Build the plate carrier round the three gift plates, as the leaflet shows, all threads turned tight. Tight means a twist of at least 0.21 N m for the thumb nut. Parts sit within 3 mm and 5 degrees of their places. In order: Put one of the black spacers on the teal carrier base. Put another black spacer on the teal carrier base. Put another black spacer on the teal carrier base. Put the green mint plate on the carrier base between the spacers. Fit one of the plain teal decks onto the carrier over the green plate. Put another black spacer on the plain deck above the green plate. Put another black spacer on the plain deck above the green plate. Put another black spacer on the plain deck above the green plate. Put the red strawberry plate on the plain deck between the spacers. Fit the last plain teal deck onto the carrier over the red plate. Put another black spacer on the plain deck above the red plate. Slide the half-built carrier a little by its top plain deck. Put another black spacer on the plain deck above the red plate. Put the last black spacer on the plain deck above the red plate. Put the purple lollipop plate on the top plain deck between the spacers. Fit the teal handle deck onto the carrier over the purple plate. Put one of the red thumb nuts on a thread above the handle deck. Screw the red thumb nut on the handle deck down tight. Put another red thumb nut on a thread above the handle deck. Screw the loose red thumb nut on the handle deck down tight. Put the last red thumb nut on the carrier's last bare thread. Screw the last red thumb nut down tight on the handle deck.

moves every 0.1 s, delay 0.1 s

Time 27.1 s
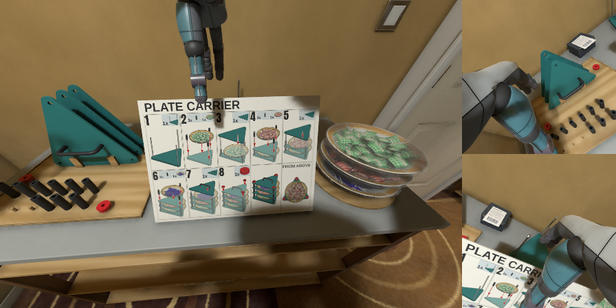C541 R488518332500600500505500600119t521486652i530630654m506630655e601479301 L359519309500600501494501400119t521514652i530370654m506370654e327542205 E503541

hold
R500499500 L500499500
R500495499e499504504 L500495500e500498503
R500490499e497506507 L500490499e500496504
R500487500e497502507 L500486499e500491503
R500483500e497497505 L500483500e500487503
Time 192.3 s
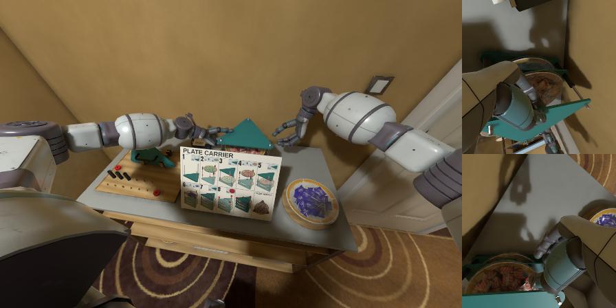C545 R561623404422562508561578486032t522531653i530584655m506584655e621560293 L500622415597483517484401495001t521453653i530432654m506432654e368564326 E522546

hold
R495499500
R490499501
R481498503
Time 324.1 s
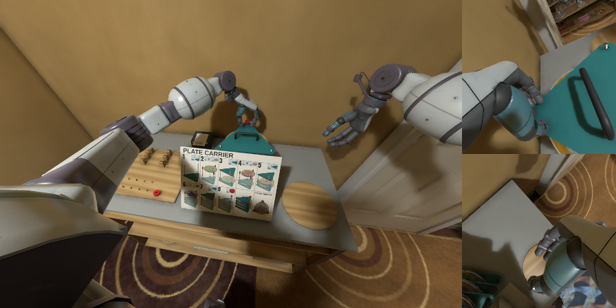C545 R605599376429570491570571505044t522526653i530590654m506590654e648546266 L523614427501600500401501484035t521469653i530415654m506414654e416576350 E522546

L517501513m500499500
L503500510m500498501
L493499510
L492500513t495496500
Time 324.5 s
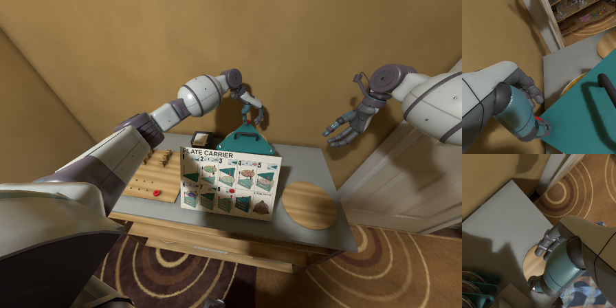C545 R605599376429570491570571504044t522526653i530590654m506590654e647546266 L529614431500600499401500484038t526473653i530414654m506415654e423575353 E522546

L497501515t493496500
L504501516t492494499
L503501513t493492498
L493500507t496490498
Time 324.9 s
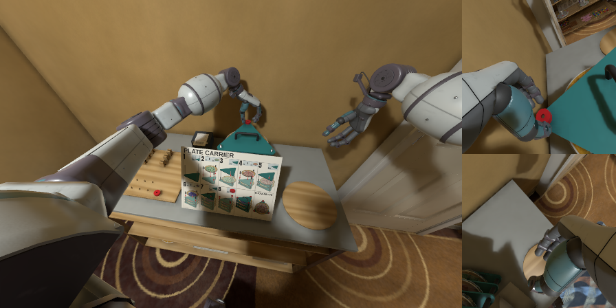C545 R605599376429570491570571505044t522526653i530590654m506590654e648546266 L527614437501600499401501484042t522476654i530414654m506414655e427574354 E522546

L486499502t499491499
L489499500t501495499
Lt503501500
Lt503504501
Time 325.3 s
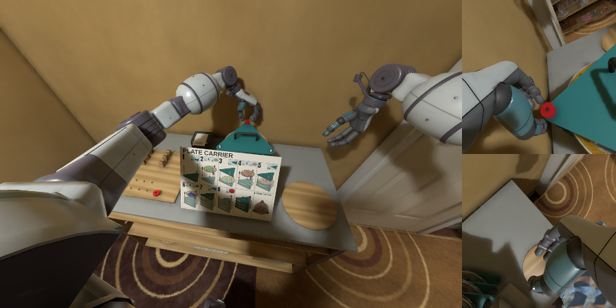C545 R605599376429570491570571505044t522526653i530590654m506590654e648546266 L523614439501600500401501485032t518466652i530414654m506414655e425574353 E522546

hold
hold
L490499501
L482498501t501500500e487496499
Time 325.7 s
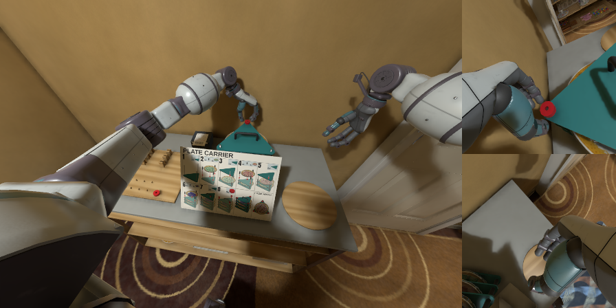C546 R605599376429570491570571504044t522526653i530590654m506590654e647546266 L523614439501600500401501484035t521470653i530414654m506414655e425574353 E522546

L489499498
L503500493500501500500
L507501488i500506499
L506500485i501507499
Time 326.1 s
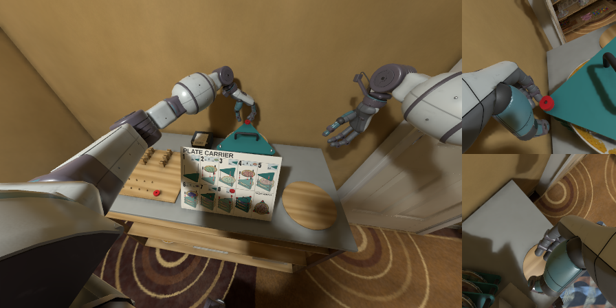C546 R605599376429570491570571504044t522526653i530590654m506590654e648546266 L520614438501600500401501485038t521470653i529409655m506414655e422573353 E522546

L502500484i501507499
L500500484
L500501485i500506499
L501501485
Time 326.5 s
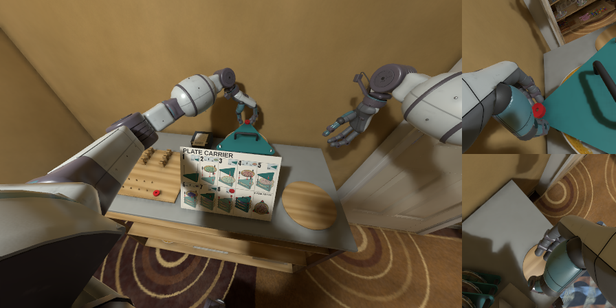C545 R605599376429570491570571505044t522526653i530590654m506590654e647546266 L522614432501600501401501485037t521470653i530414655m505412655e418575351 E522546

L498501485i500499500
L496500487i500497501m501505499
L504500496m501506498
L514501507i500498500m500507498
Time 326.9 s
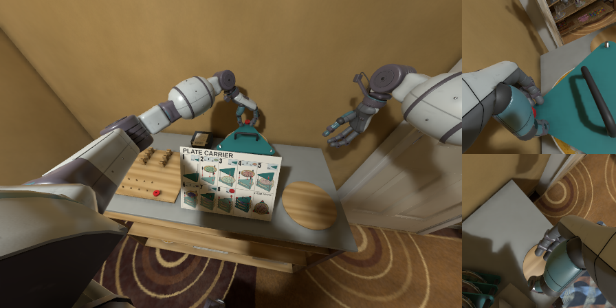C545 R605599376429570491570571504044t522526653i530590654m506590654e647546266 L521614426501600500401501485037t521470653i530416654m506410656e414576349 E522546

L521501513
L521501513m499500500
L509500511m500498501
L496499510
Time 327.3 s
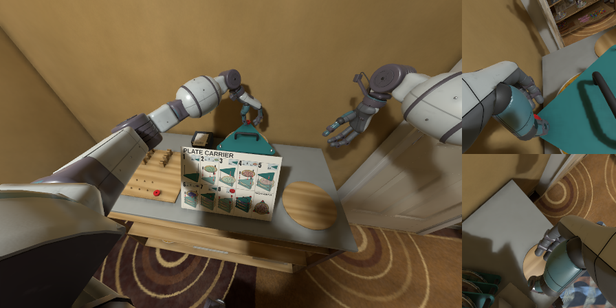C545 R605599376429570491570571504044t522526653i530590654m506590654e648546266 L529614430501600499401501485036t523472654i530414654m506416654e423576352 E522546

L492500511t495495499
L495500514t493495499m500499500
L501500516500500500500t492494499
L505500515t492492498
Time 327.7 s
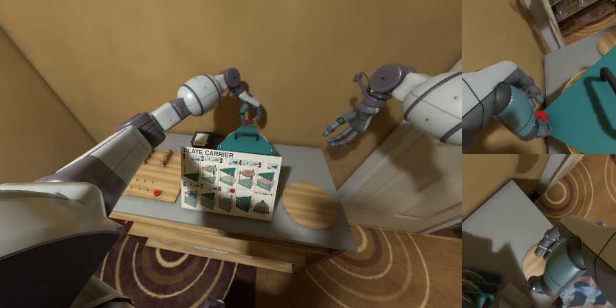C545 R605598376429570491570571505044t522526653i530590654m506590654e648546267 L527614435501600500401501485040t526475654i530414654m506414655e426575353 E522546

L498500509t494490498e502494503
L487500504
L487499501t501493499
Lt503501500
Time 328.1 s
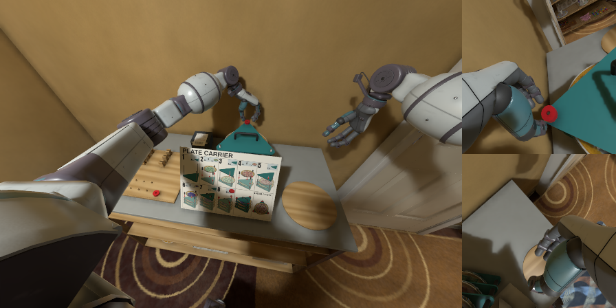C546 R605599376429570491570571504044t522526653i530590654m506590654e647546266 L524614439500600499401500485033t517467652i530414654m506414655e426573354 E522546

L498500500t504504501
hold
hold
hold
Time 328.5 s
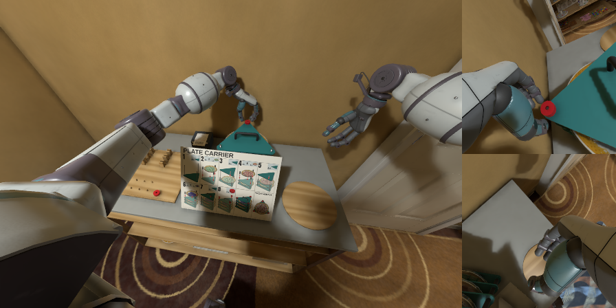C545 R605599376429570491570571505044t522526653i530590654m506590654e648546266 L523614439501600500401500485035t521469653i530414654m506414655e425573354 E522546

L490499501
L483500501
L490500497
L504501492500500500500
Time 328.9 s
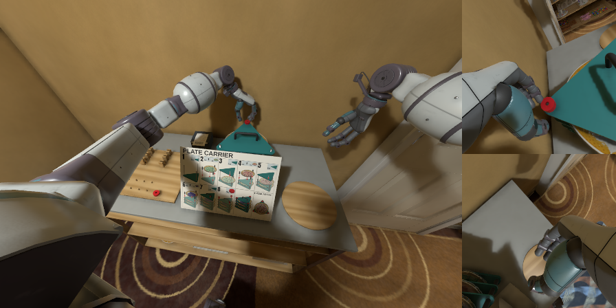C545 R605599376429570491570571505044t522526653i530590654m506590654e647546266 L520614439501600500401501485037t521470653i530411655m506414655e423573353 E522546

L507501488i500506500
L505500484
L502500484i500506499
L501500485
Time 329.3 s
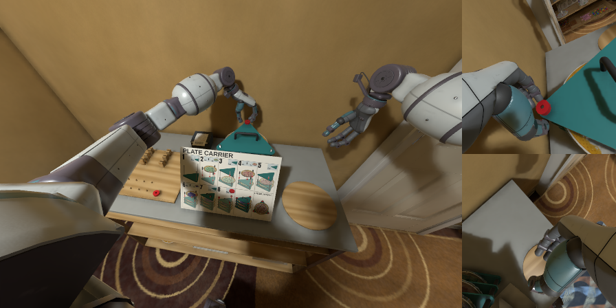C546 R605599376429570491570571504044t522526653i530590654m506590654e647546266 L521614435501600500401501484037t521470653i530411655m506414655e420574352 E522546

L501500485i500506499
L501501484
L498501484i500499500m501504499
L496500487i500497500m501506498
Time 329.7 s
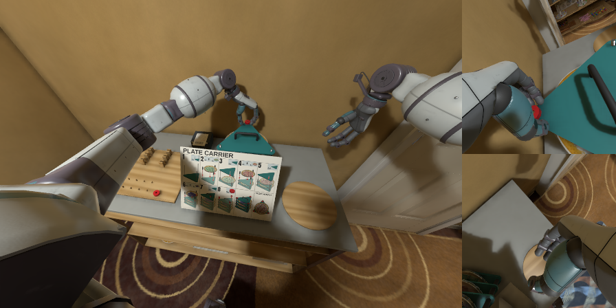C546 R605599376429570491570571504044t522526653i530590654m506590654e648546266 L522614429501600500401501485036t521470653i530417654m505410655e416576350 E522546

L504500497m501507498
L514500507
L521501513m500504499
L521502513m499500500e523494508
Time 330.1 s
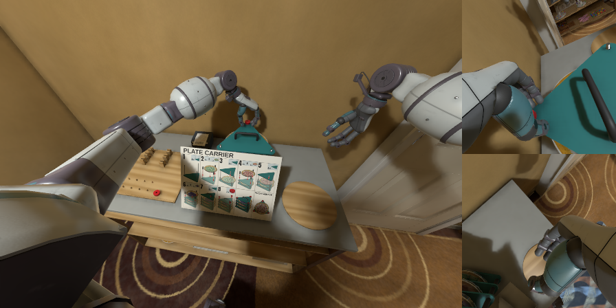C545 R605598376429570491570571505044t522526653i530590654m506590654e648546266 L525614428501600500401501485035t521470653i530414654m506416654e418576351 E522546

L509500511m499498501
L496498510
L492499511t495495499
L494499515t493496499m500499500
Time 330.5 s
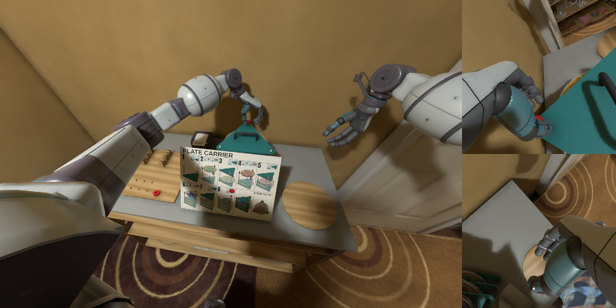C545 R605599376429570491570571505044t522526653i530590654m506590654e647546266 L528614432500600499401500485038t527473654i530414654m506415654e423574353 E522546

L501500517t491495499
L505501516t490493498
L497501511t489490498
L488501506t492487498
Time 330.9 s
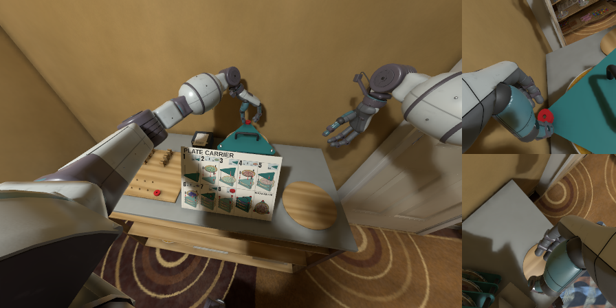C545 R605599376429570491570571505044t522526653i530590654m506590654e648546267 L527614438500600499401500484043t524478654i530414654m506414654e428573354 E522546

L488500502t497492499
Lt503500500
L498499499t505504501
hold
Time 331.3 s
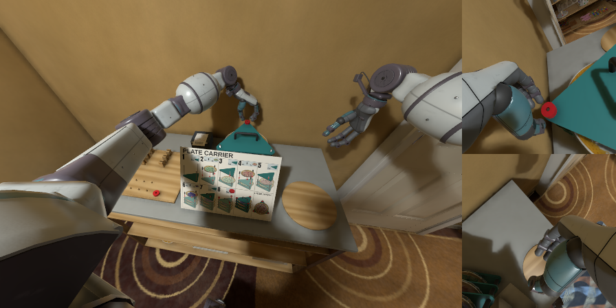C545 R605599376429570491570571505044t522526653i530590654m506590654e648546266 L524614439501600500401501485031t516466652i530414654m506414654e426573353 E522546

hold
hold
L500500501
hold
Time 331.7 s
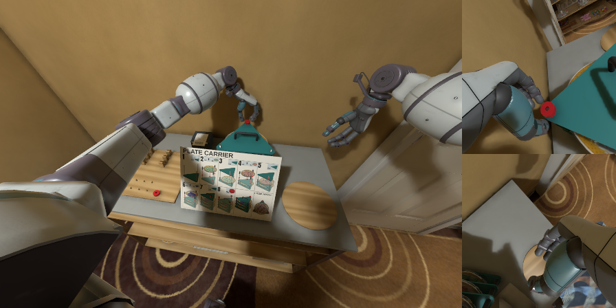C546 R605599376429570491570571504044t522526653i530590654m506590654e647546266 L523614439501600500401500485035t521469653i530414654m506414654e425573353 E522546

hold
L500500501
L500500501
hold
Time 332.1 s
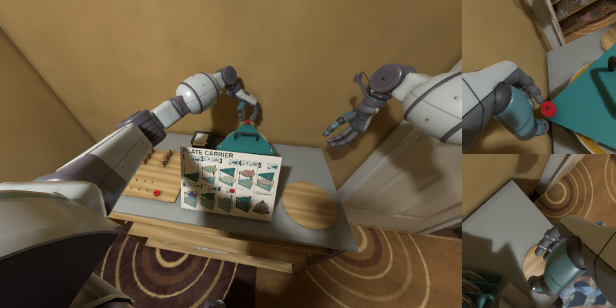C545 R605599376429570491570571505044t522526653i530590654m506590654e648546266 L523614439501600500401501485035t521469653i530414654m506414654e426573354 E522546

L495500500
L485500500
L485500499
L497500495
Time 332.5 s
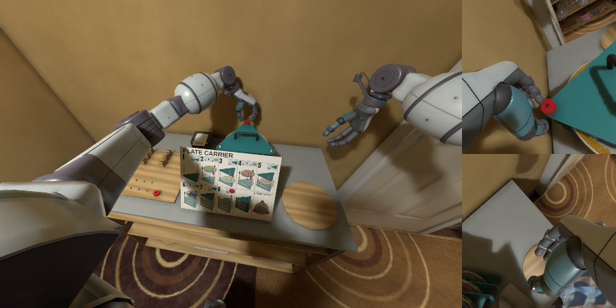C545 R605599376429570491570571504044t522526653i530590654m506590654e647546266 L520614439500600500401500485035t521469653i530413654m506414654e423573353 E522546

L506500490500500500500
L507500486i501507499
L503500485
L501500485i501506499
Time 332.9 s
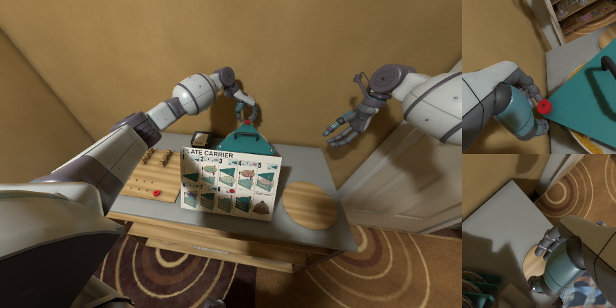C546 R605599376429570491570571504044t522526653i530590654m506590654e647546266 L521614436501600500401501484037t521470653i529411655m506414654e421574352 E522546

L500500485i500506499
L501500485i500504500e490500497
L500501485i500500501e488500497
L496501485i500498501m501505499
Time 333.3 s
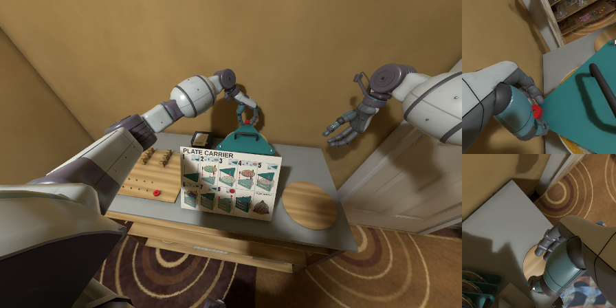C545 R605599376429570491570571504044t522526653i530590654m506590654e648546266 L522614430501600501401501485036t521470653i530417654m505410655e417575350 E522546

L499501491i500497500m501507498
L509499503m501506499
L513499508m500506499
L508501505
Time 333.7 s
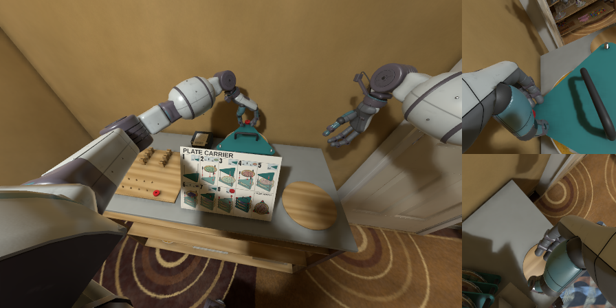C545 R605598376429570491570571505044t522526653i530590654m506590654e648546266 L523614427501600500401501485035t521470653i530414655m506414654e416576350 E522546

L500501513m500499500
L494499531m500497500
L494498534
L497501518
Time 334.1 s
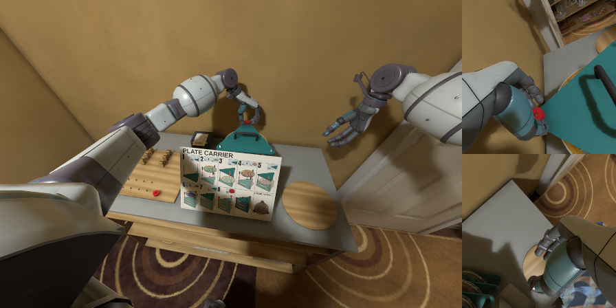C545 R605598376429570491570571505044t522526653i530590654m506590654e648546266 L524614434501600500401501485035t521470653i530414654m506415654e422574352 E522546

hold
hold
hold
hold
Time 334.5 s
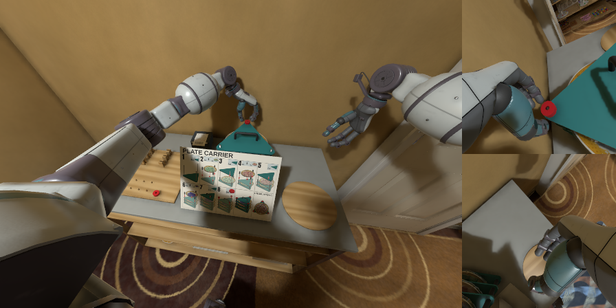C546 R605599376429570491570571504044t522526653i530590654m506590654e647546266 L523614439501600500401501485035t521470653i530414654m506414654e425573353 E522546

hold
L500501500
hold
hold
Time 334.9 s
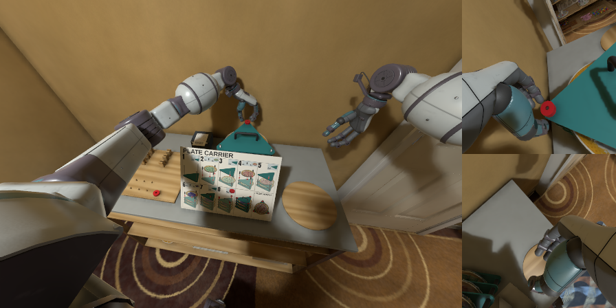C545 R605599376429570491570571504044t522526653i530590654m506590654e648546266 L523614439501600500401501485035t521470653i530414654m506414654e425573353 E522546

hold
L500500497
L501500494
L501501491
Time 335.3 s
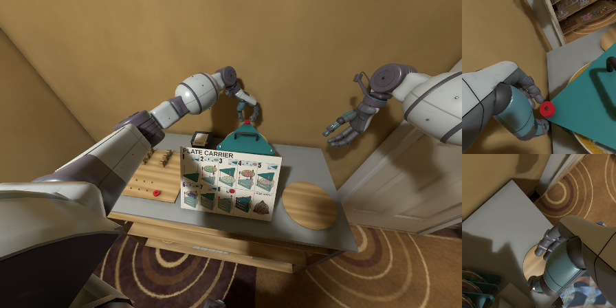C545 R605599376429570491570571505044t522526653i530590654m506590654e648546266 L523614438501600500401501485035t521470653i530414654m506414654e424574353 E522546

L502500490
L502500491
L501500493500498500500
L500501496500484500500
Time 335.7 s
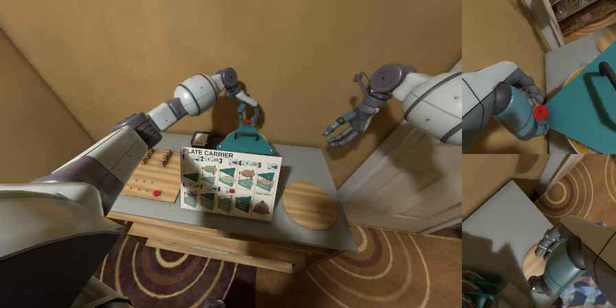C545 R605599376429570491570571505044t522526653i530590654m506590654e648546266 L524614434501600500401501484035t521470653i530414654m506414654e422575352 E522546

L500501499500469500500
L500500500500463500500
L501499501500462499500
L502500500501461499500
